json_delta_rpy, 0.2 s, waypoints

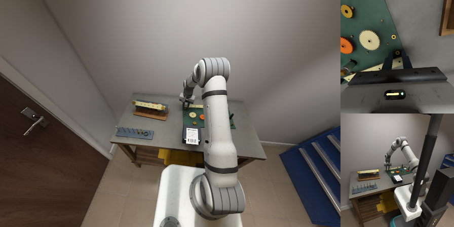R 650 117 52, 0 0 -100, 23 97 0, 25. Base. Head 8 51. Camera -1 160 746, 63 8 -77, 13 -99 0

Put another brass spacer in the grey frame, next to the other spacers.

{"arm": {"position": {"x": 1.0, "y": 1.1, "z": -20.3}, "rotation": {"roll": 0.0, "pitch": -0.1, "yaw": 0.0}}, "head": {"pan": -0.1, "tilt": 0.0}}
